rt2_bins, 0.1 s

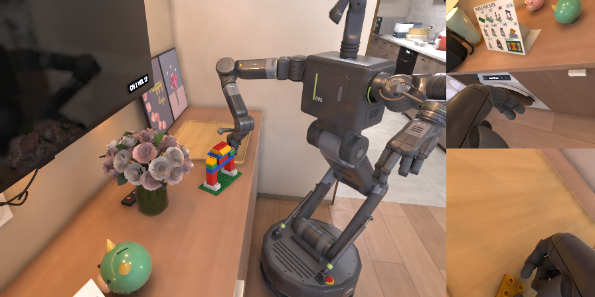R 302 -326 22, 0 0 -100, -24 -97 0, 10, tips 17 29 106, 17 65 108, 6 43 74, -10 40 66, -22 39 60. L 359 419 327, 0 -1 -100, -100 0 0, 77, tips 15 0 124, 24 -93 126, 6 -93 125, -10 -40 66, -21 -39 60. Base. Camera 983 671 692, -47 -75 -47, -84 54 0

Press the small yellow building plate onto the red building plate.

0 128 128 125 128 128 128 232 128 130 128 128 126 128 128 128 128 128 128 128 128 128 128 128 128 128 128 128 128 50 128 128 128 128 128 128 128 128 128 128 128 128 128 128 128 128 128 128
